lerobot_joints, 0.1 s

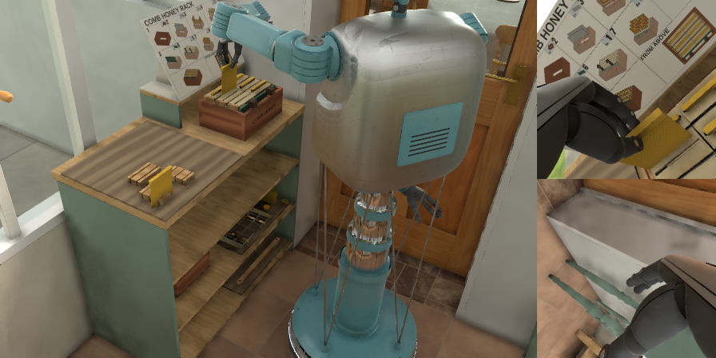R joints 31 13 -122 45 -110 76 -68, 60 -292 611, -85 -6 -52, 23 -93 -27, 96, tips 15 -12 123, 21 106 124, 4 106 125. L joints 98 25 -109 72 -120 76 -91, 627 237 1037, -4 9 -100, -82 -57 -2, 7, tips 15 -36 124, 24 -58 125, 6 -58 126. Torso joints 389. Base. Camera -1049 854 1822, 74 -34 -58, -40 -91 3
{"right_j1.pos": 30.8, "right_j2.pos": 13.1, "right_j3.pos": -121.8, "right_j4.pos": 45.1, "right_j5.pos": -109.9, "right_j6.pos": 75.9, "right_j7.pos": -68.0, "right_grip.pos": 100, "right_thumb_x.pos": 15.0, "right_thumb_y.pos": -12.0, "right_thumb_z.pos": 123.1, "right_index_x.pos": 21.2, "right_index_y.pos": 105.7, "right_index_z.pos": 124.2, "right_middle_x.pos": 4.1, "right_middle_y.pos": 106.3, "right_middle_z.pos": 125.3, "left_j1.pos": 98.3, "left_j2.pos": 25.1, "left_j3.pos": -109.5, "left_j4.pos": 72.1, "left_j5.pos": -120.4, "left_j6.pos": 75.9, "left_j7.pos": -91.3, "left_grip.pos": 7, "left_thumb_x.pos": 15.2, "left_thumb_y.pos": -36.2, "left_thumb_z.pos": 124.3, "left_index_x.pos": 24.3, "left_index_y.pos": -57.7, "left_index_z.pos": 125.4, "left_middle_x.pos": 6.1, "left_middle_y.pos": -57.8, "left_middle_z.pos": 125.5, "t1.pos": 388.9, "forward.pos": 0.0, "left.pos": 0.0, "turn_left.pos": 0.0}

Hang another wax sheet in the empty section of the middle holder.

{"right_j1.pos": 30.8, "right_j2.pos": 13.1, "right_j3.pos": -121.8, "right_j4.pos": 45.1, "right_j5.pos": -109.9, "right_j6.pos": 75.9, "right_j7.pos": -68.1, "right_grip.pos": 100, "right_thumb_x.pos": 15.0, "right_thumb_y.pos": -12.0, "right_thumb_z.pos": 123.1, "right_index_x.pos": 21.2, "right_index_y.pos": 105.6, "right_index_z.pos": 124.3, "right_middle_x.pos": 4.0, "right_middle_y.pos": 106.3, "right_middle_z.pos": 125.3, "left_j1.pos": 98.4, "left_j2.pos": 25.2, "left_j3.pos": -109.7, "left_j4.pos": 72.8, "left_j5.pos": -120.7, "left_j6.pos": 76.2, "left_j7.pos": -90.8, "left_grip.pos": 0, "left_thumb_x.pos": 16.1, "left_thumb_y.pos": -47.1, "left_thumb_z.pos": 120.9, "left_index_x.pos": 23.3, "left_index_y.pos": -53.2, "left_index_z.pos": 124.0, "left_middle_x.pos": 6.5, "left_middle_y.pos": -52.8, "left_middle_z.pos": 123.7, "t1.pos": 388.9, "forward.pos": 0.0, "left.pos": -0.1, "turn_left.pos": 0.0}
